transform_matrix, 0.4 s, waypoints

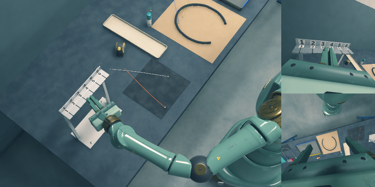R 311 -155 579, 0 0 -100, 0 100 0, 110. L 617 572 374, 97 -20 -13, -20 -98 -1, 5. Base. Camera 68 843 1644, 30 -29 -91, -76 -64 -4
right matrix: -1.000 0.000 -0.002 0.311 0.000 1.000 0.000 -0.155 0.002 0.000 -1.000 0.579; gripper: 0.110
left matrix: 0.129 -0.198 0.972 0.617 -0.034 -0.980 -0.196 0.572 0.991 -0.008 -0.133 0.374; gripper: 0.005
base: 0.000 0.000 0.000

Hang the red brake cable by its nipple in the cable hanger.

right matrix: -1.000 0.000 -0.001 0.312 0.000 1.000 0.001 -0.155 0.001 0.001 -1.000 0.579
left matrix: 0.042 -0.190 0.981 0.625 -0.019 -0.982 -0.189 0.578 0.999 -0.010 -0.045 0.363; gripper: 0.000
